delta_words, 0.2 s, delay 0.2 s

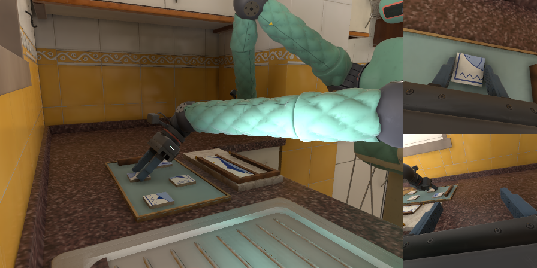R 42 149 1186, -85 1 -52, -52 -7 85, 110. L -170 254 717, -66 69 -30, -41 0 91, 54. Camera 1189, 0 20 98, 100 0 0

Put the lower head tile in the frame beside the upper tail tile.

R right 0 tipaway 0 L right 1 up 11 close 11
